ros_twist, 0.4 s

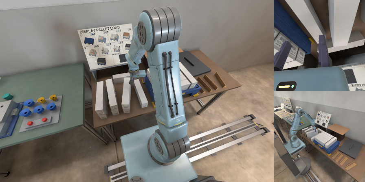R 508 34 209, 0 0 -100, 24 97 0, 65. Base. Camera 11 164 771, 57 -17 -80, -29 -96 0

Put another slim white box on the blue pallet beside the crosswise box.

twist: {linear: {x: -0.006, y: 0.208, z: -0.030}, angular: {x: 0.00, y: 0.00, z: -0.12}}
gripper: {position: 0.065}
cmd_vel: {linear: {x: 0.000, y: 0.000}, angular: {z: 0.000}}
